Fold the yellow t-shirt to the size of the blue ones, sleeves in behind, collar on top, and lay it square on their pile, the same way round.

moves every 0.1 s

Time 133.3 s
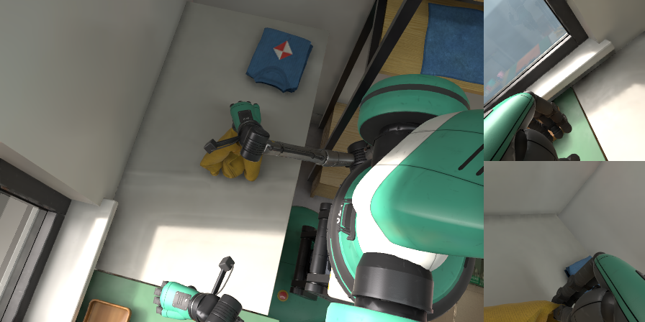C571 R496758369497599516484484597000t513538624i521549625m504551627r488547622l473549609e580749337 L457763257487599504596514474028t515475624i521432626m504432625r488431622l473430610e550740195

R507515520494509499500
R507515521494509499500
R507516521494509499500
R507518521495508500500
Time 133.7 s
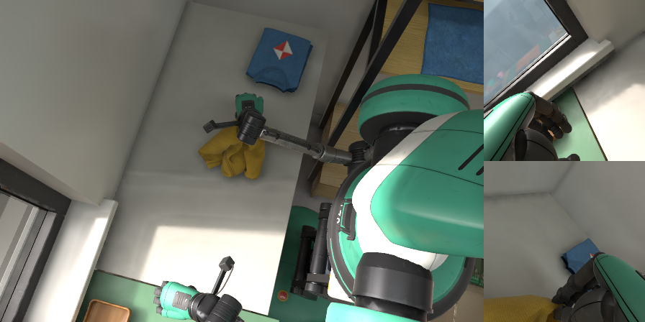C571 R499765377500600507497493600000t513538624i521549625m504551627r488547622l473549609e579749336 L457763257487599504596514474028t515475624i521432626m504432625r488431622l473430610e550740195

R507518522495508500500e501500504
R508518523494508500500e500500506
R508518523494507501500e501500512
R508519522494507501500e505500521
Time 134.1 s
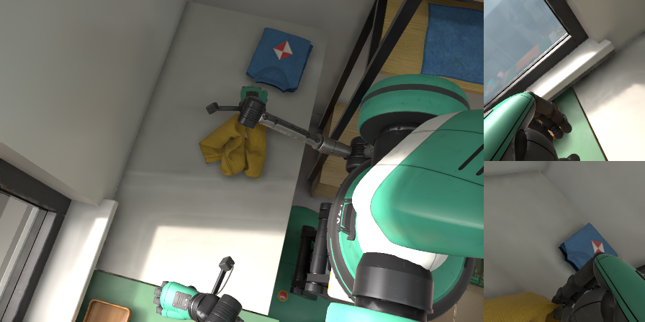C571 R502774387499600498508502600000t513538624i521549625m504551627r488547622l473549609e580749339 L457763257487599504596514474028t515475624i521432626m504432625r488431622l473430610e550740195

R508518522495507500500e506498527
R507517521495506500500e505497525
R507517521495506501500e505497522
R507516520497504501500e507497520
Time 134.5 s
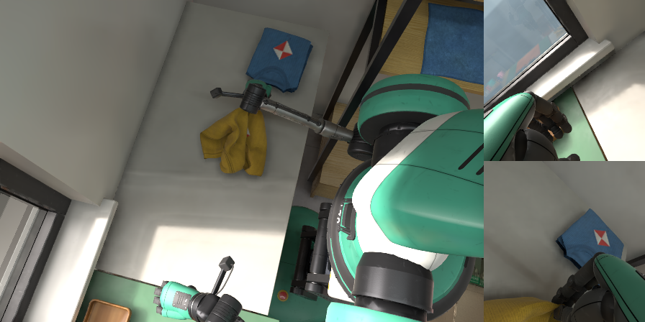C571 R505782396498600491518509598000t513538624i521549625m504551627r488547622l473549609e582748350 L457763257487599504596514474028t515475624i521432626m504432625r488431622l473430610e550740195

R506515519498503500500e506497514
R506514517498502500500
R506513516498502501500
R506513516
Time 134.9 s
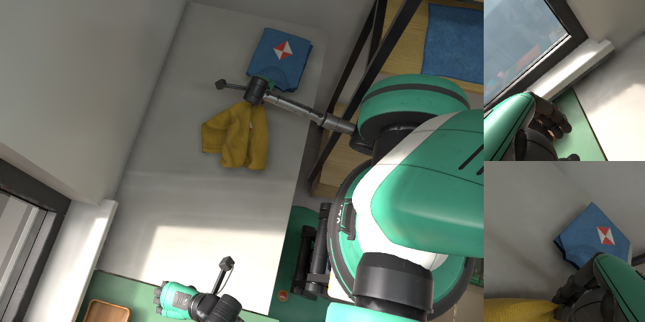C571 R508789403498599488520512597000t513538624i521549625m504551627r488547622l473549609e584747354 L457763257487599504596514474028t515475624i521432626m504432625r488431622l473430610e550740195

R505512515499501500500
R504511513499502500500
R504509511499502501500
R502505507
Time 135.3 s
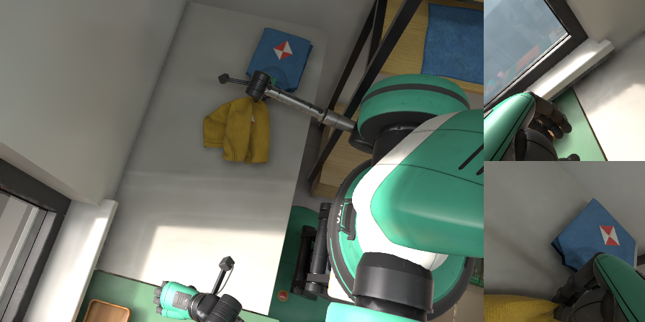C571 R510793408497599486522514596000t513538624i521549625m504551627r488547622l473549609e584747355 L457763257487599504596514474028t515475624i521432626m504432625r488431622l473430610e550740195

hold
hold
hold
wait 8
Rt507538479i497480490m501488492r499504500l499503501
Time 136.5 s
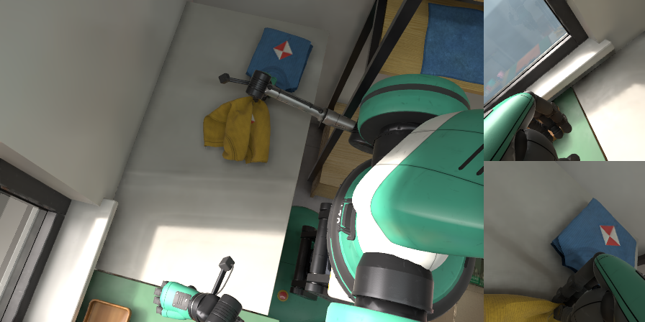C571 R509793408497599486522514597000t513538624i521549625m505551627r488547622l473549609e584747355 L457763257487599504596514474028t515475624i521432626m504432625r488431622l473430610e550740195

Rt504514493i499500498m499505498r499511501l497512501
R501499500t502490499i500517501m498514498r499521500l498523501
Rt502483501i499521501m498516499r500521500l501519500
Rt502479502i499522499m499517499r501514499l502511499
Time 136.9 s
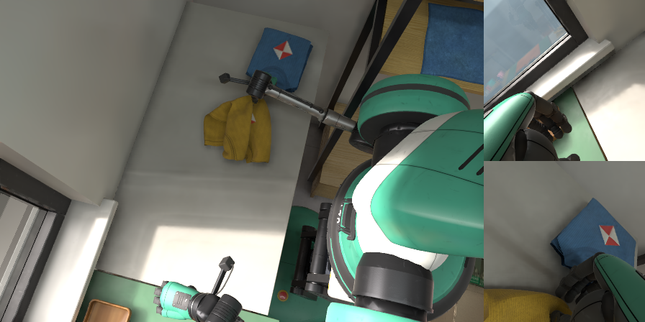C571 R510793408497599486522514597025t515527624i521567626m504566626r487569622l471571610e584747355 L457763257487599504596514474028t515475624i521432626m504432625r488431622l473430610e550740195

Rt500489501i500510499m500509500l502505499
Rt500497500i500502499
Rr500501500
Rt500501500
R500499500
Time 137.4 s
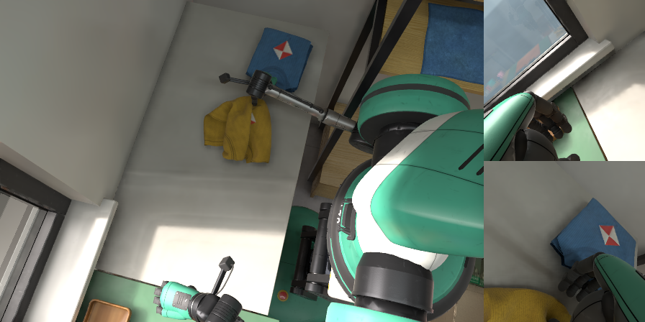C571 R510793408497599486522514596037t515521624i521572625m504573626r488573622l473574610e584747355 L457763257487599504596514474028t515475624i521432626m504432625r488431622l473430610e550740195

R500498500
hold
R500498499
R500498499
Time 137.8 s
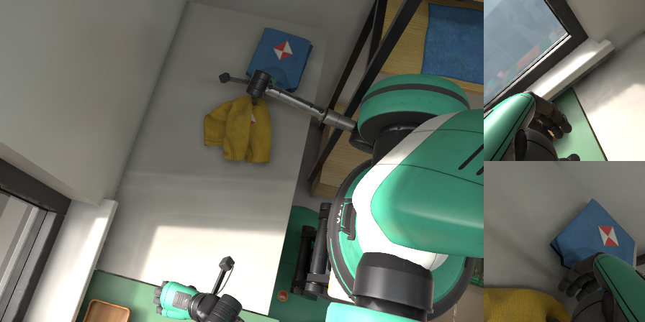C571 R510792408497599487522514597037t515521624i521572625m504573626r488573622l473574610e584747355 L457763257487599504596514474028t515475624i521432626m504432625r488431622l473430610e550740195

hold
R500499500
hold
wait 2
R500491500498497500500
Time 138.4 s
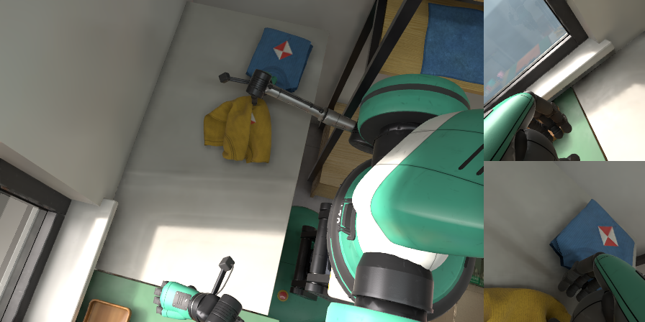C571 R510792408497599486522514597037t515521624i521572625m504573626r488573622l473574610e584747355 L457763257487599504596514474028t515475624i521432626m504432625r488431622l473430610e550740195

R500483500496495500500
R499479500495494501500
R499479499495494501500
R499482499494493501500
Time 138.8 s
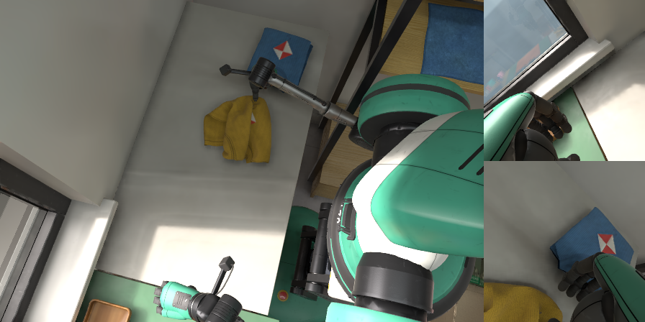C571 R509783408497598479513522597037t515521624i521572625m504573626r488573622l473574610e584746357 L458763257487599504596514474028t515475624i521432626m504432625r488431622l473430610e550740195

R499487498494493501500
R498492497496491500500
R498496496498490500500
R498498494499489500500
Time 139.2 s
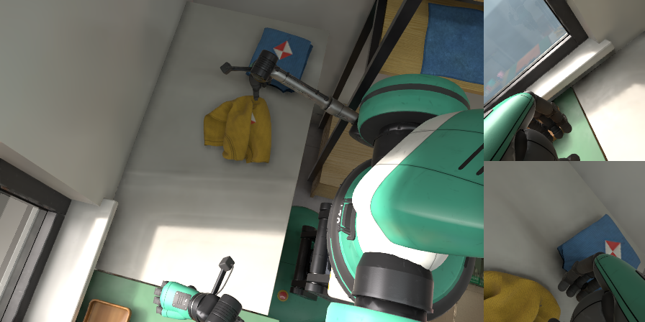C571 R509780406500596473499527596037t515521624i521572625m504573626r488573622l473574610e585745359 L457763257487599504596514474028t515475624i521432626m504432625r488431622l473430610e550740195

R498498493499488500500e507498506
R497498491499488499500e506498506
R496498490499488499500e505498504
R496498488499488500500
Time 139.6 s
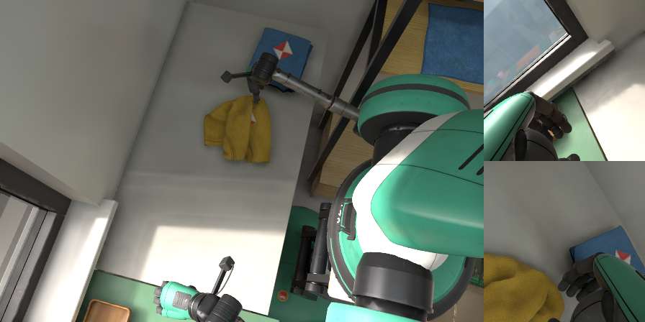C571 R508779402507596473482528594037t515521624i521572625m504573626r488573622l473574610e587745362 L457763257487599504596514474028t515475624i521432626m504432625r488431622l473430610e550740195

R496498488499487500500
R496498486499487500500
R496498485499487500500
R495499484499486499500
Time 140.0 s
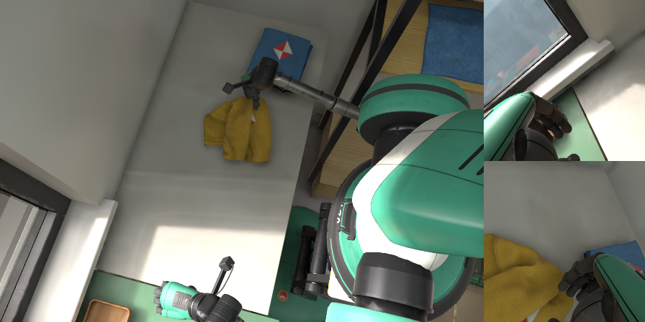C571 R506778395513596473463529588037t515521624i521572625m504573626r488573622l473574610e589744362 L458763257487599504596514474028t515475624i521432626m504432625r488431622l473430610e550740195

R494499483498486499500
R494499483498486500500
R495499483499486500500
R495499482499487500500
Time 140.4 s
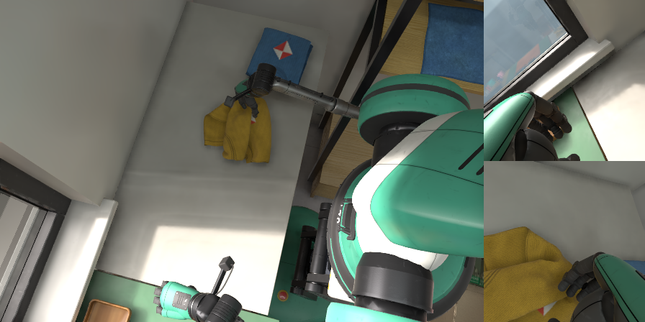C571 R504778388519595475446531578037t515521624i521572625m504573626r488573622l473574610e590743363 L457763257487599504596514474028t515475624i521432626m504432625r488431622l473430610e550740195

R495499482499487500500
R495499482498486499500
R496500482498486499500
R496500483499486500500
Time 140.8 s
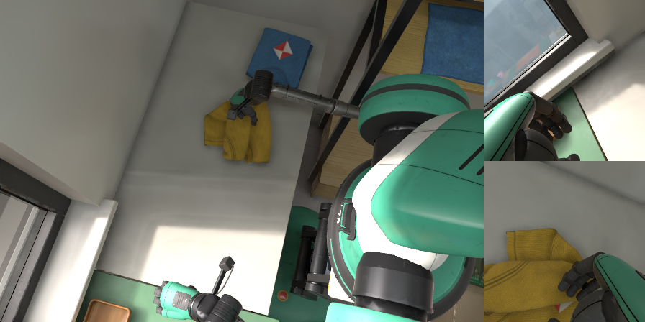C571 R502778380525594478431533564037t515521624i521572625m504573626r488573622l473574610e590743364 L457763257487599504596514474028t515475624i521432626m504432625r488431622l473430610e550740195

R496500484499487500500
R496499485500488501500
R497500485501488503500
R498503485501489505500
